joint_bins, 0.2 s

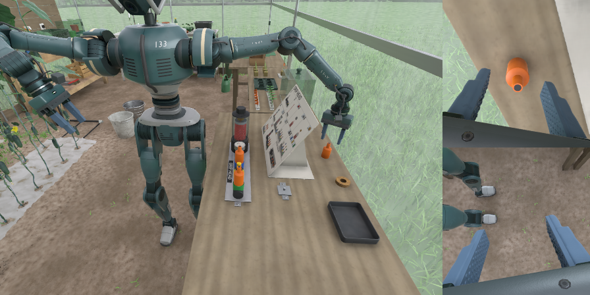R joints 123 59 -121 118 -57 64 -53, 381 -173 304, -6 43 -90, 99 16 1, 66. L joints 42 104 -101 58 -40 52 -101, 104 763 111, 2 0 -100, -58 -82 -1, 58. Torso joints 495. Base. Camera 991 353 648, -82 -7 -56, -8 100 -1

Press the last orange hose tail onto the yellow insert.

128 128 128 128 128 128 128 152 130 129 118 124 138 127 117 135 128 128 128 128
